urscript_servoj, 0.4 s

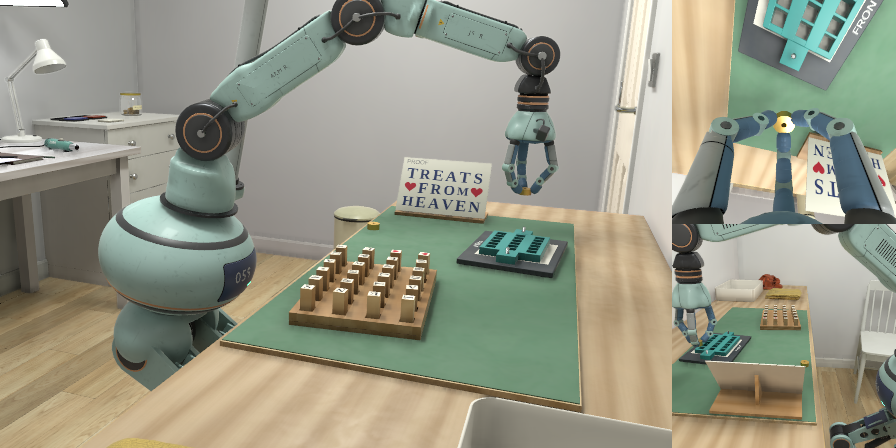R joints -13 36 59 -2 73 -154, 593 137 112, 1 1 -100, -98 22 -1, 20, tips 0 -18 146, 16 9 146, -16 9 146. Torso joints 155. Base. Camera 652 -1195 345, -31 92 -24, 94 33 3
servoj([-0.2279, 0.6351, 1.0348, -0.0428, 1.2709, -2.6821])
rq_move(218)
set_thumb([0.000, -0.018, 0.146])
set_index([0.016, 0.009, 0.146])
set_middle([-0.016, 0.009, 0.146])
set_torso([0.155])
set_base([0.000, 0.000, 0.0000])

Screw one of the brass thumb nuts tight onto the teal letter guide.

servoj([-0.1225, 0.6239, 1.0760, -0.0306, 1.2391, -2.8241])
rq_move(245)
set_thumb([0.000, -0.011, 0.143])
set_index([0.006, 0.004, 0.141])
set_middle([-0.007, 0.004, 0.141])
set_base([0.000, 0.000, 0.0001])
